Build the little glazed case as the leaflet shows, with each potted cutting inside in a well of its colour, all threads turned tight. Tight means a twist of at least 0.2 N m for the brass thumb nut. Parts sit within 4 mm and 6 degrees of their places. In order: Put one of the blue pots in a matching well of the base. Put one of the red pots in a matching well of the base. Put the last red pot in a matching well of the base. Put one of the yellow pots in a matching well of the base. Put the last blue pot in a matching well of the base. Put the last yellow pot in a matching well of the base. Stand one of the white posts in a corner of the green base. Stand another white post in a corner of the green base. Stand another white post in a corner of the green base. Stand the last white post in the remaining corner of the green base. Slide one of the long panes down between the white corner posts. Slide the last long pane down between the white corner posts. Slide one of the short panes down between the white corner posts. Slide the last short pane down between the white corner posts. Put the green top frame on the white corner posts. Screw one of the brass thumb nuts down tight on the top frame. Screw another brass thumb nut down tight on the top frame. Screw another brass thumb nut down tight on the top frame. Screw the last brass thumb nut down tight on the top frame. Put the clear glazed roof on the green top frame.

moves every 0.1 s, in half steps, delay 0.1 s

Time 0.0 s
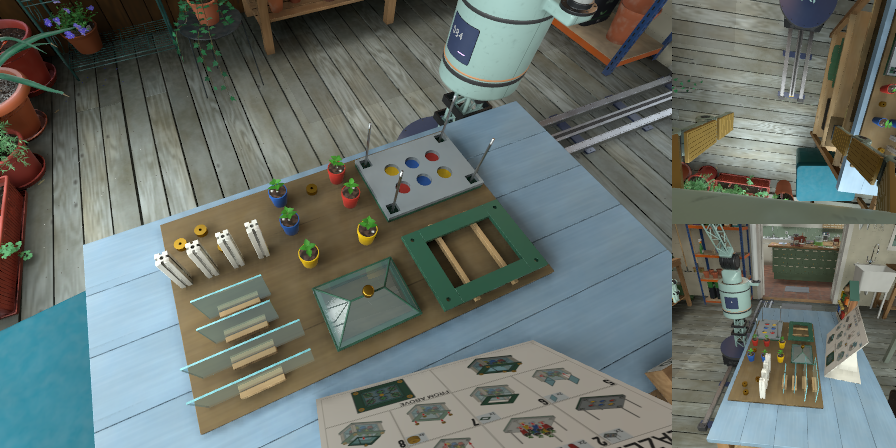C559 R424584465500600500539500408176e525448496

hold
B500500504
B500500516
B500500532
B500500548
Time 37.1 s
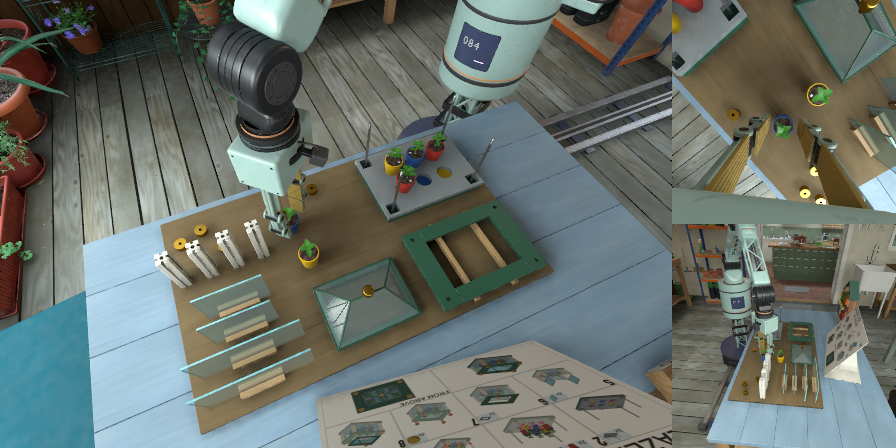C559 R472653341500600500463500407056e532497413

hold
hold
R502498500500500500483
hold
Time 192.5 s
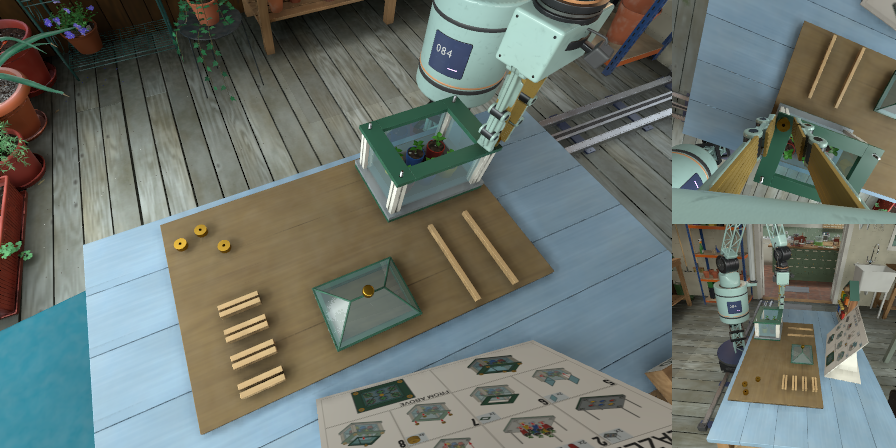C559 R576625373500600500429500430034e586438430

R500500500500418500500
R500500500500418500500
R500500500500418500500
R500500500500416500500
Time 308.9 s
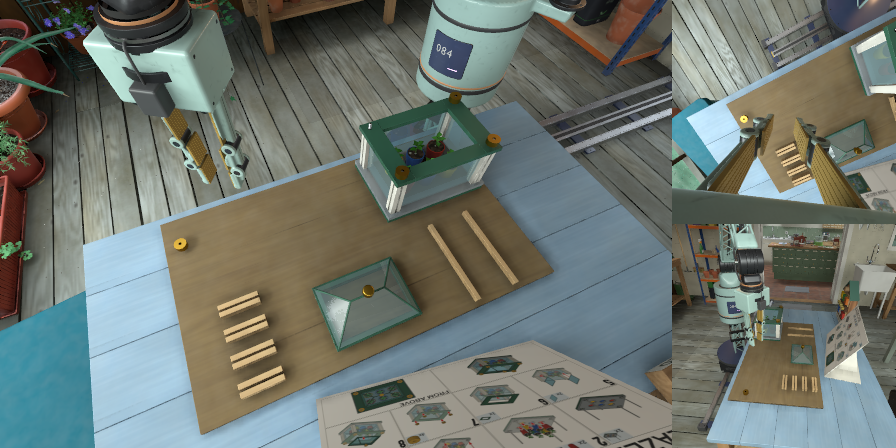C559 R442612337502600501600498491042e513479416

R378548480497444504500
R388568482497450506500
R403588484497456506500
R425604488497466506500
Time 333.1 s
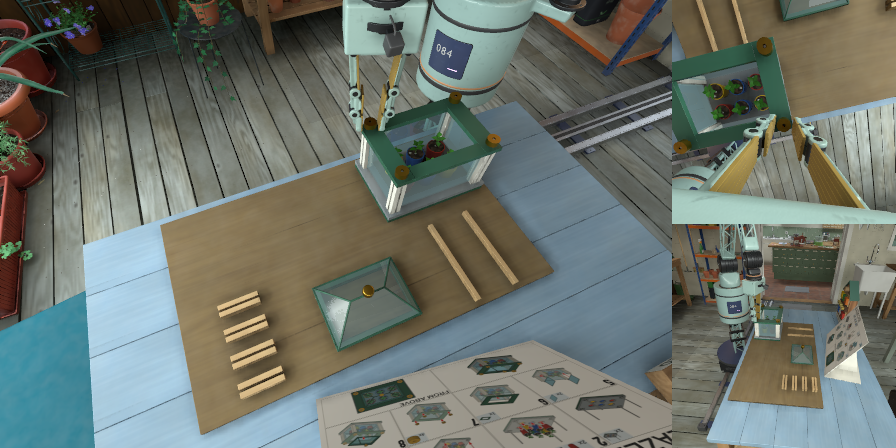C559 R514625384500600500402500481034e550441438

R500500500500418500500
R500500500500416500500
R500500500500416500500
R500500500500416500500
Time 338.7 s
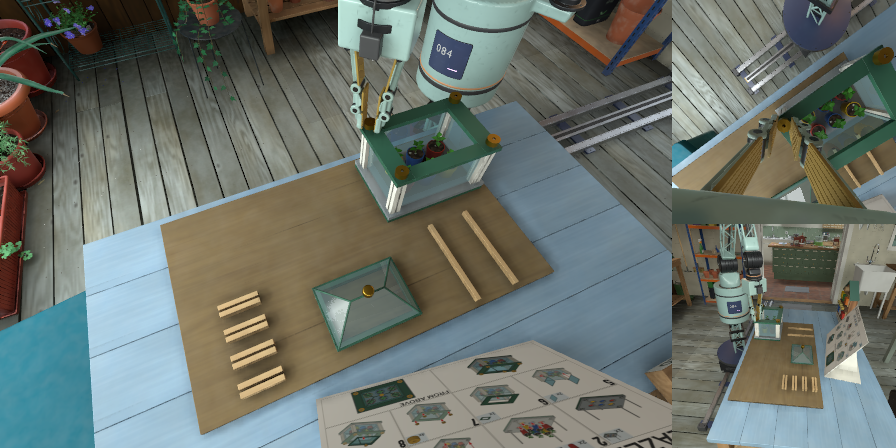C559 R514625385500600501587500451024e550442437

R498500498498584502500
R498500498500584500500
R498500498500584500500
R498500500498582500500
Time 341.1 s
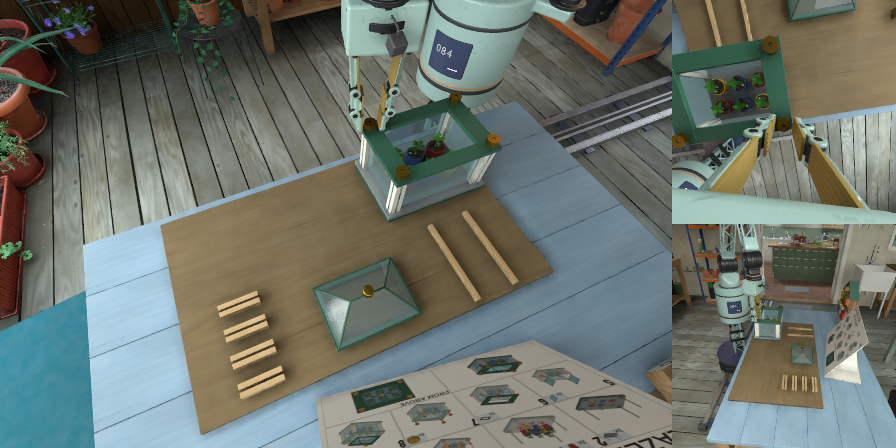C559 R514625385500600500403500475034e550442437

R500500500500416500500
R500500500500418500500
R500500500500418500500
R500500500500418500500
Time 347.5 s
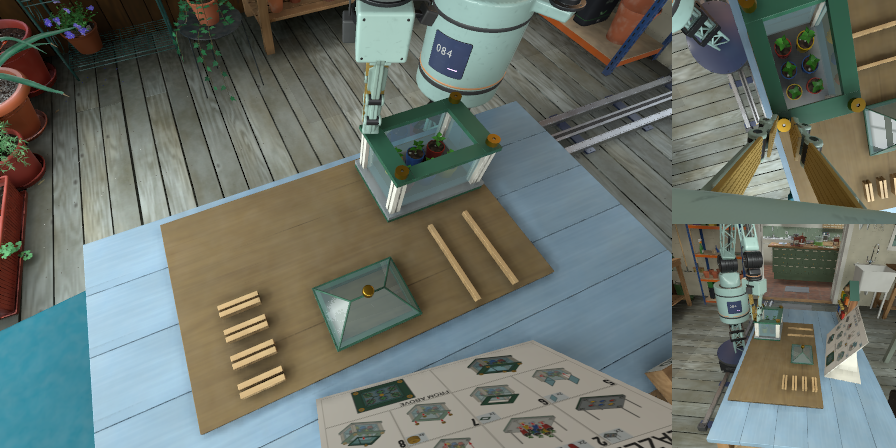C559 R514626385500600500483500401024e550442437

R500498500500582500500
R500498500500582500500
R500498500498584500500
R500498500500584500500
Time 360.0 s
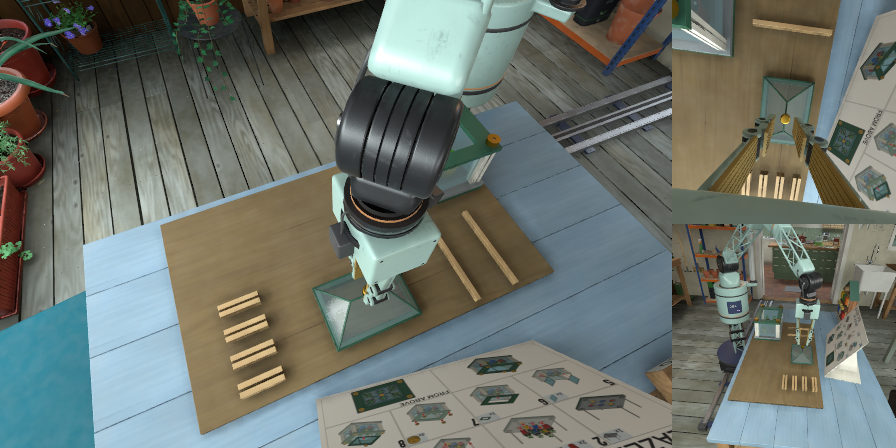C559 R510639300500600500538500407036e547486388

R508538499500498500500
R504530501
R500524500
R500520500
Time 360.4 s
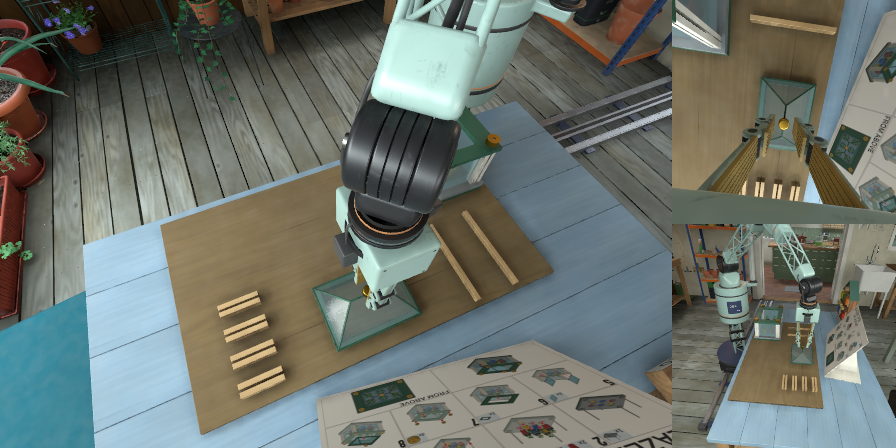C559 R511646300500600500539500408036e547490386

R500510500
hold
R500500500
R500500500500500500464
hold
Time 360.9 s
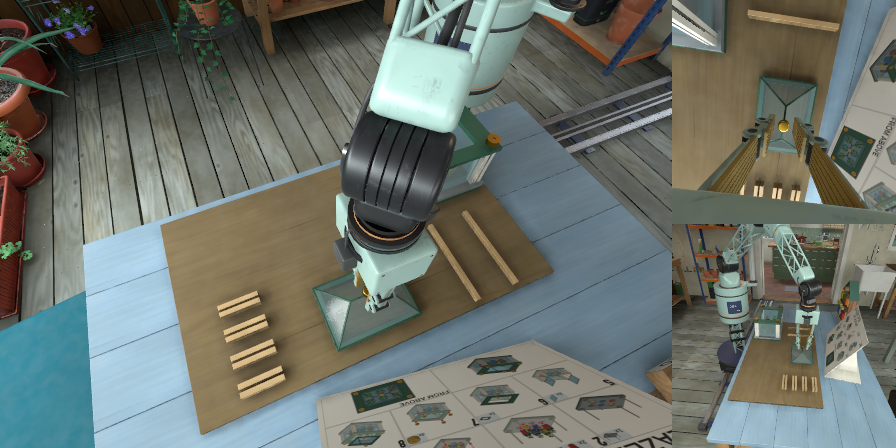C559 R511648300500600500539500408036e547490386

hold
hold
hold
hold
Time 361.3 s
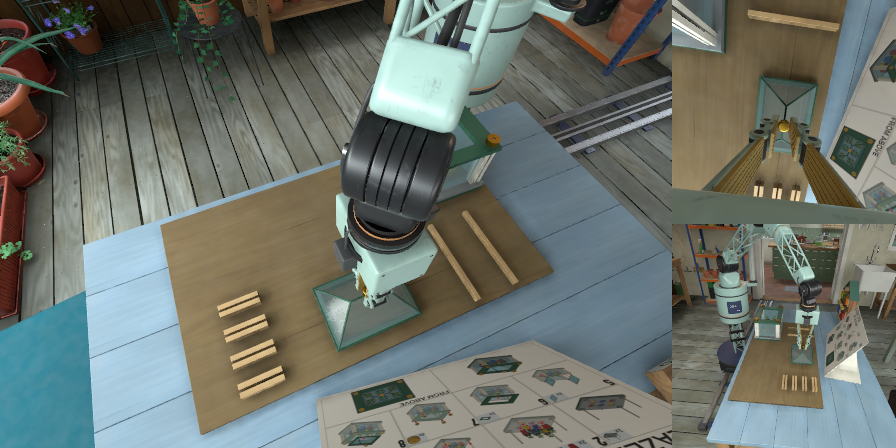C559 R511648300500600500539500408020e547490386

hold
hold
R500476500
R500450502
R503414507
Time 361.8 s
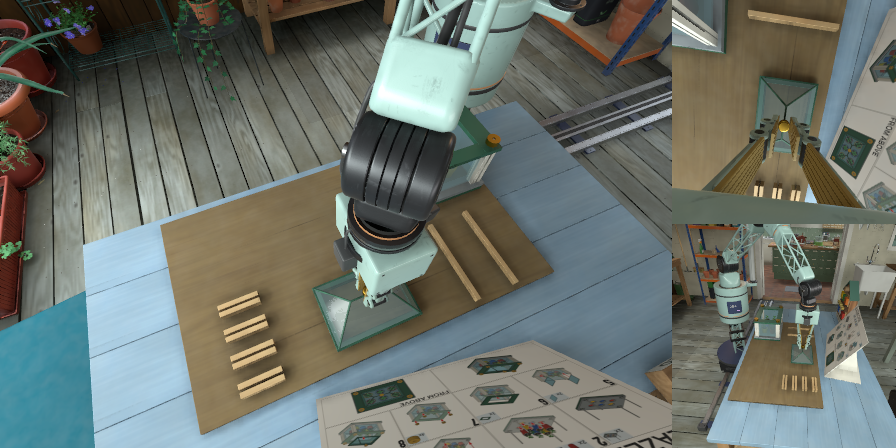C559 R511645300500600500539500408020e548487387

R504394511
R509378522
R513374531
R521382546
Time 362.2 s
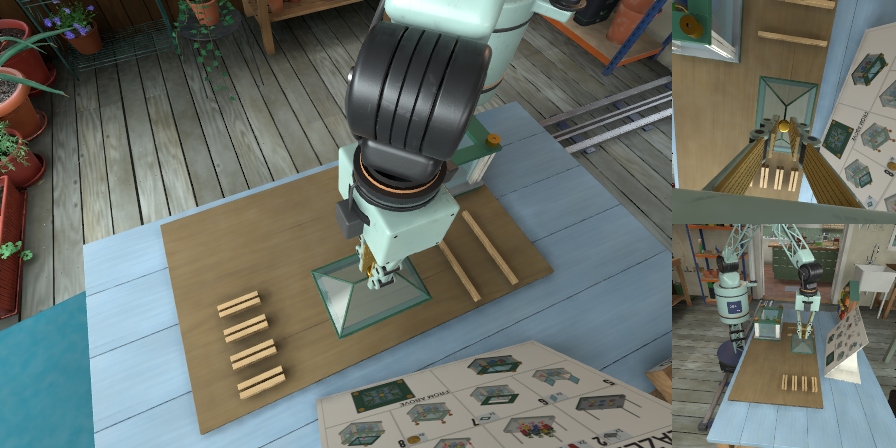C559 R512622303500600499539499408020e552472398

R528392563
R535408581
R543424594
R550444605
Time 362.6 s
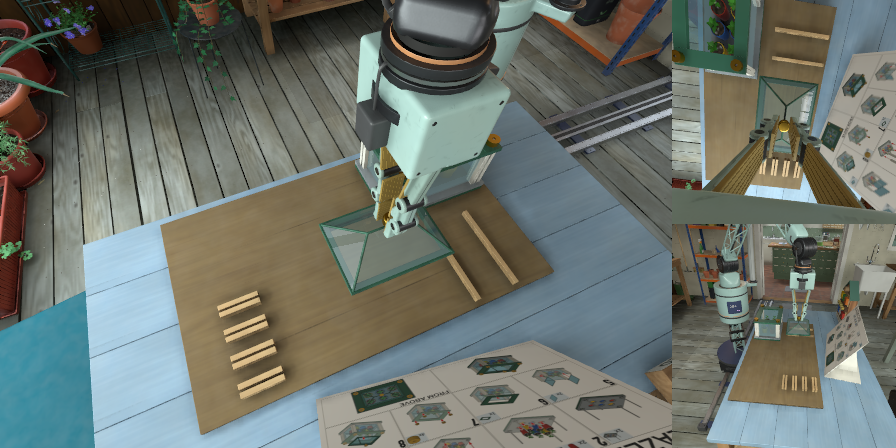C559 R519601318499600498539499408020e559453415

R552462614
R552480618
R553490620
R553498620
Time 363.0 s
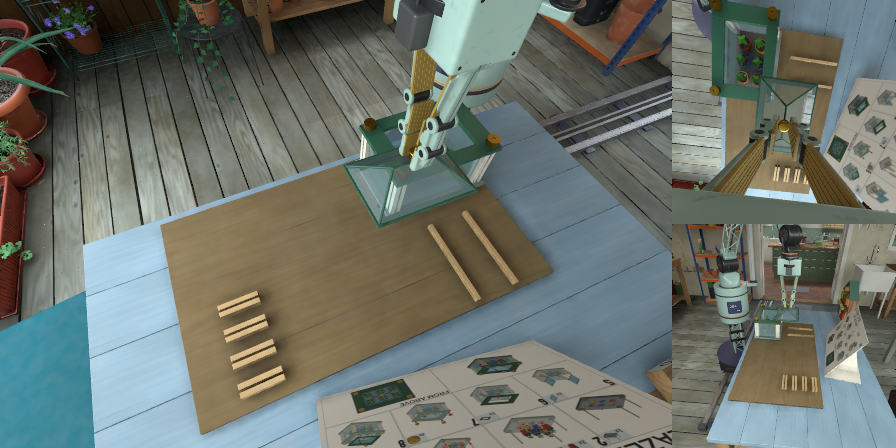C559 R529594341499600498539498408020e567438434

R554502618
R552508616
R551512612505502497500
R542522592
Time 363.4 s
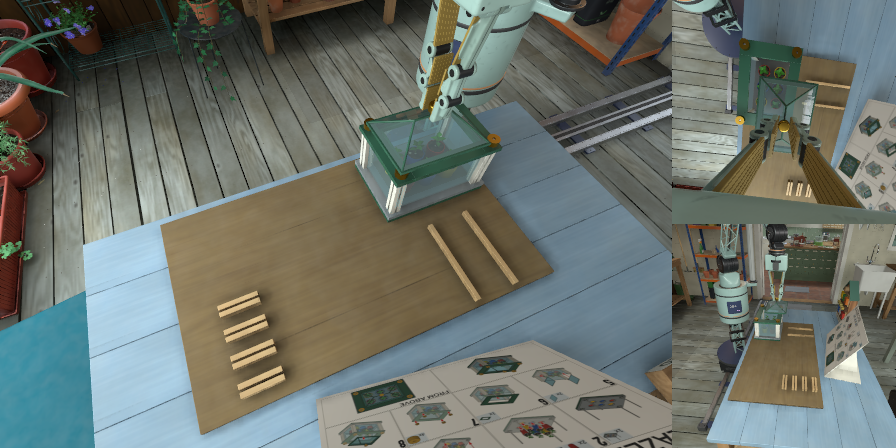C559 R540595366499600498539498408020e574429449

R529528568
R517536535
R506538513
R502536500
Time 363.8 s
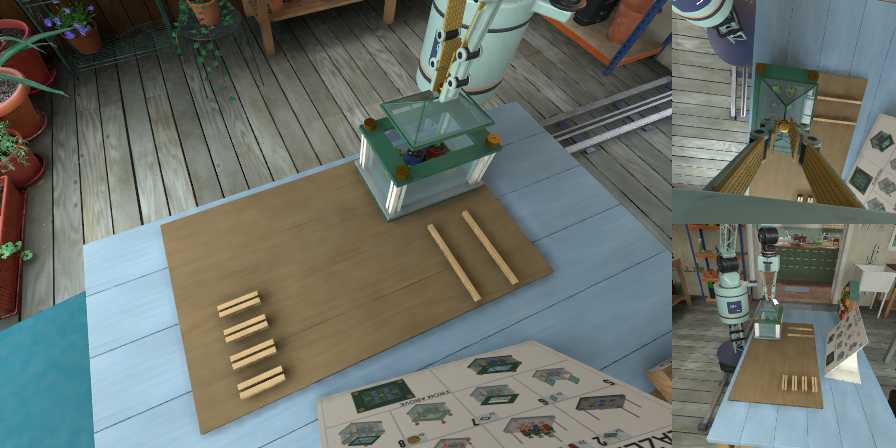C559 R545601378500600499538499407020e574429450

R500532500502500500500
R500516500
hold
hold
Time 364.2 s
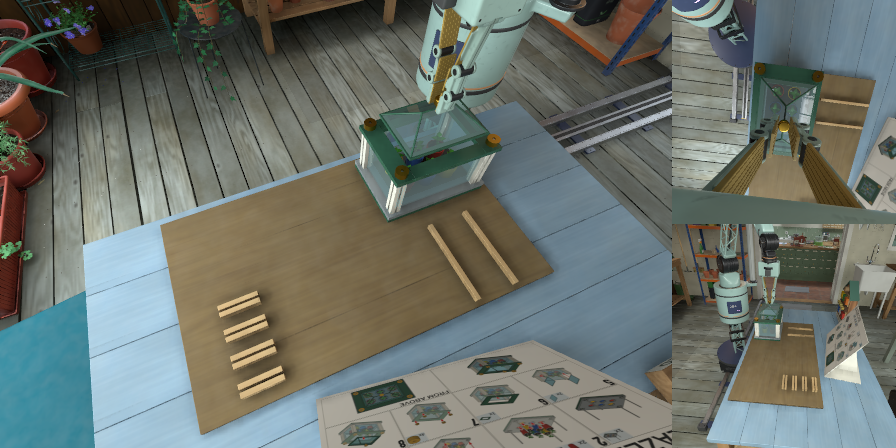C559 R545607378500600500538500407020e573430447

hold
hold
R500500502
hold
R500500500
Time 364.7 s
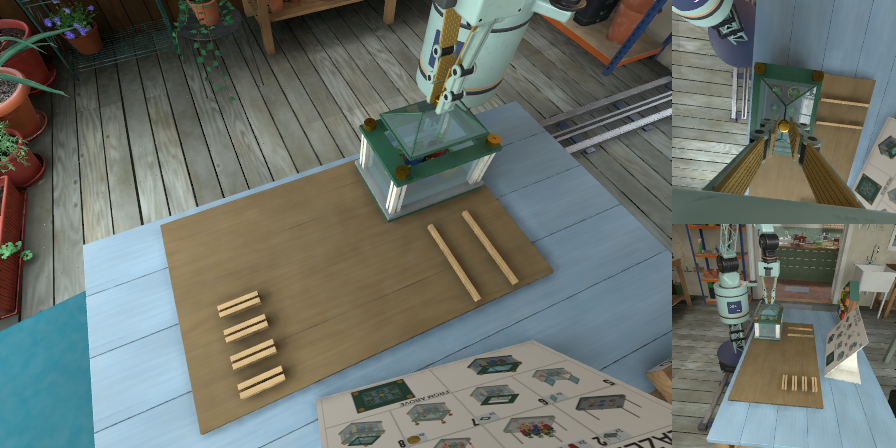C559 R545607378500600500538500407020e573430447

hold
hold
hold
R502512500504500499500
R502522498508500499500
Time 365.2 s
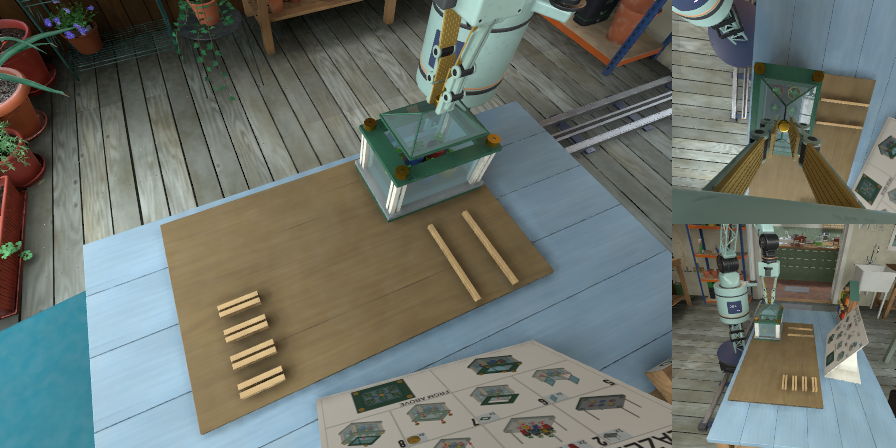C559 R545607378500600500538500407020e573431446

R501524496508500499500
R501514496506500499500
R500510498
R500512500
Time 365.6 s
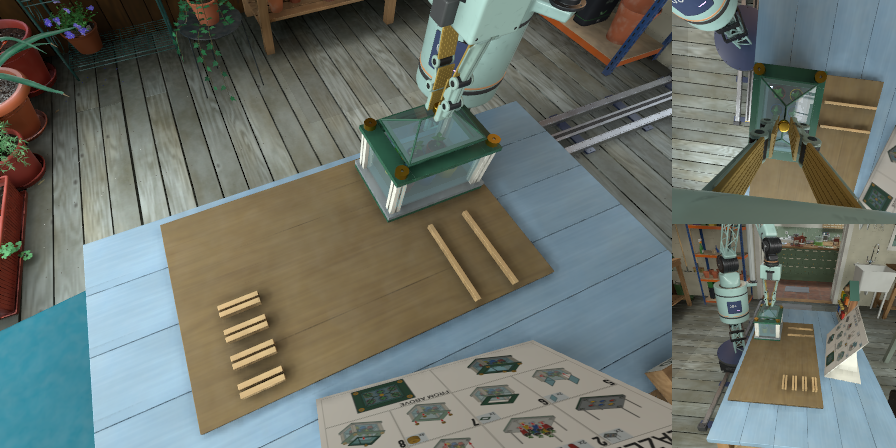C559 R545611378501600506538505408020e571434440

R498506500
R498502498
R499500496
hold
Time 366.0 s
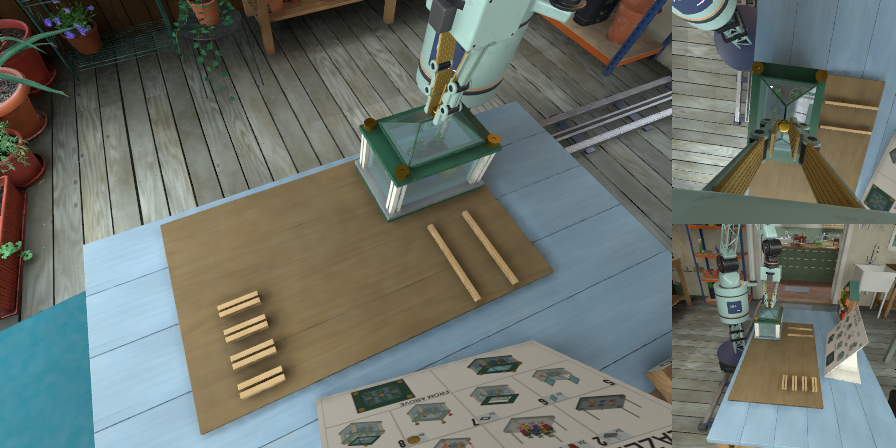C559 R545613377501600506538505408020e571435439

R500504500496500501500
R501508504491500503500
R501508506491500503500
R501506504494500501500
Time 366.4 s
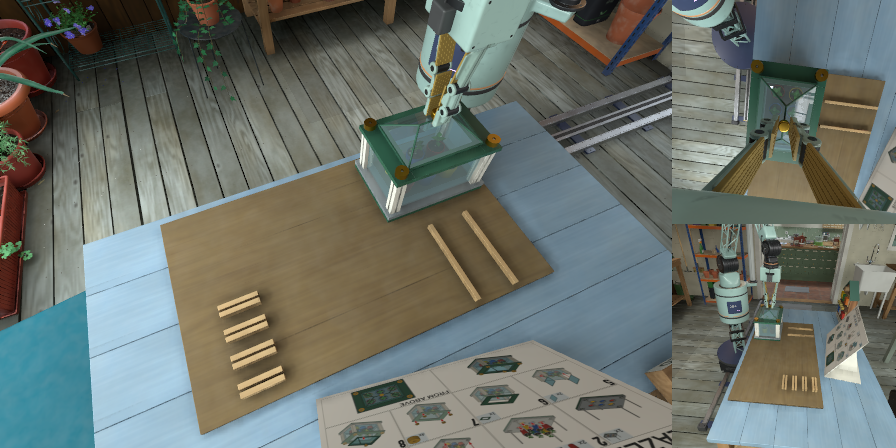C559 R545614378500600501538501408020e571434441

hold
hold
hold
R500502500502500500518
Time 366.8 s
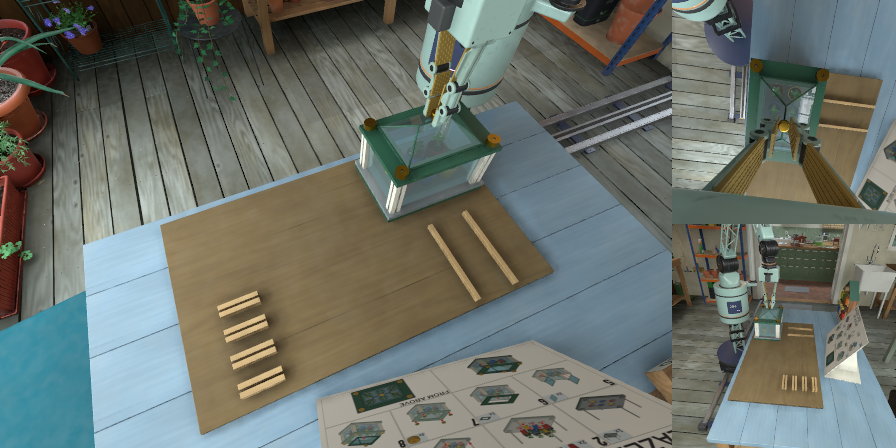C559 R545615378500600500538500408020e571434441

hold
hold
hold
R500496500
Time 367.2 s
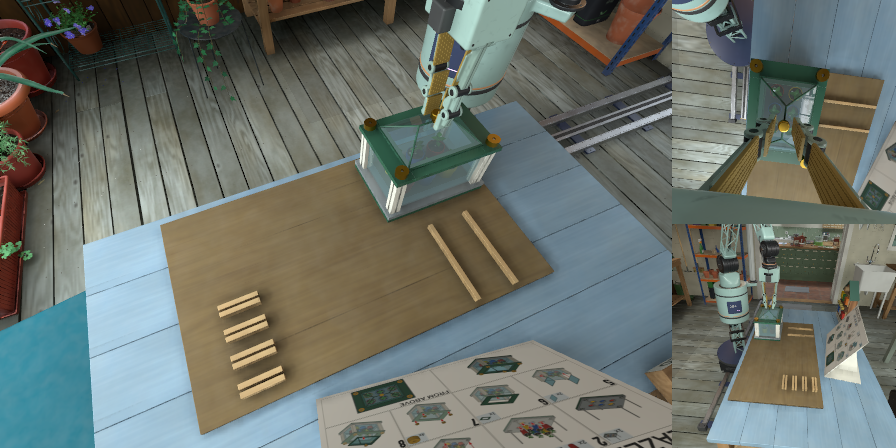C559 R545615378500600501538501408038e571434441

R500474500
R500450500
R500422500
R500408500
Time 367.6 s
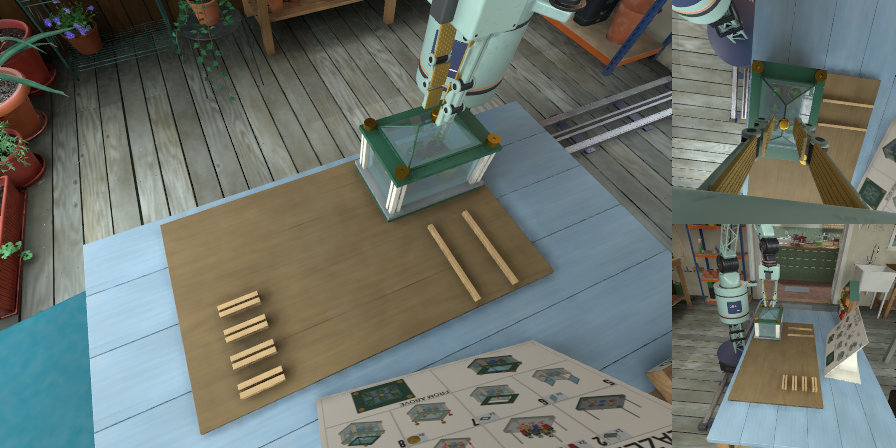C559 R545608378500600500538500408038e574430448

R502400502
R500404500
R500422500
R500446500
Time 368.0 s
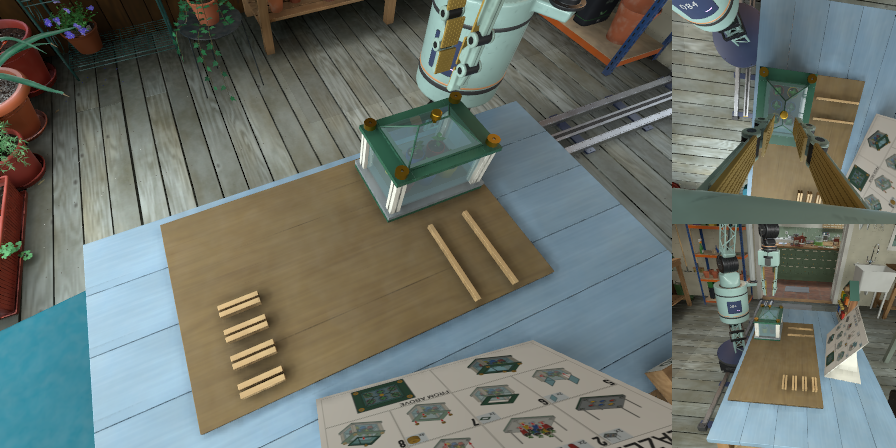C559 R545588378499600500538500408038e579424461

R500474500
hold
hold
hold
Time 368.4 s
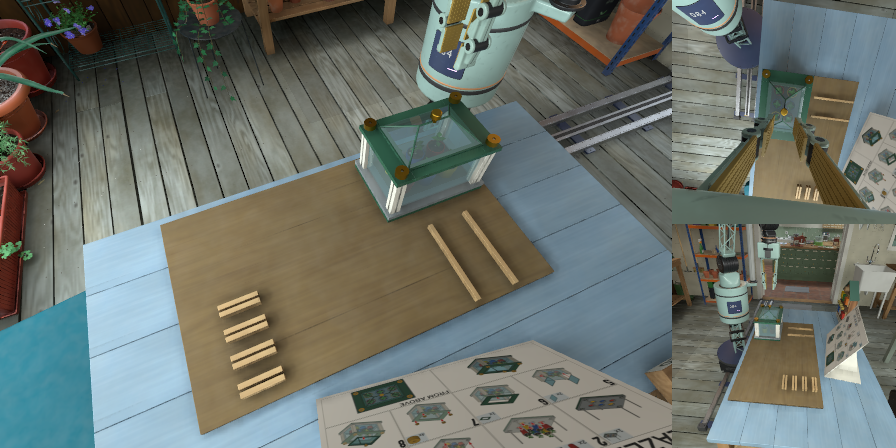C559 R545582378500600500538500408038e580423463

hold
hold
hold
hold
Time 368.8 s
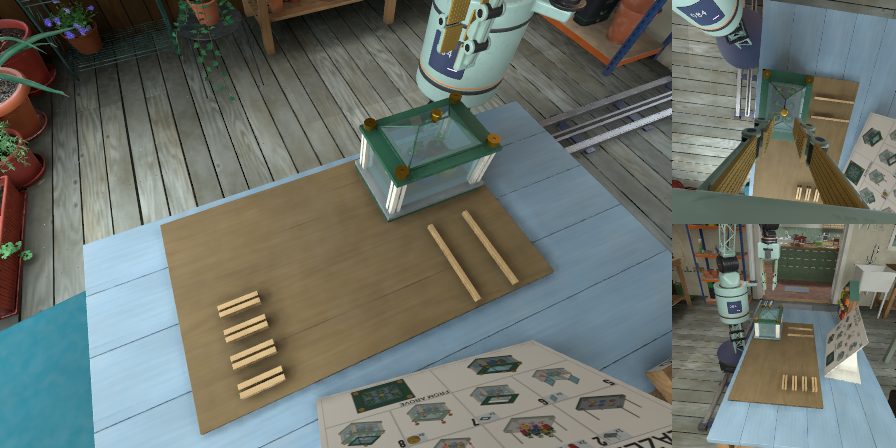C559 R545583378500600501538501408038e580423463

hold
hold
hold
hold
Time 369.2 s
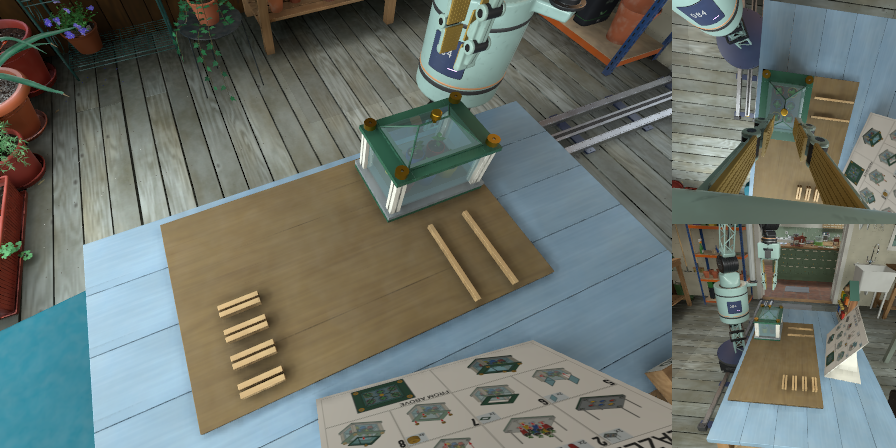C559 R545583378500600501538501408038e580423463

done
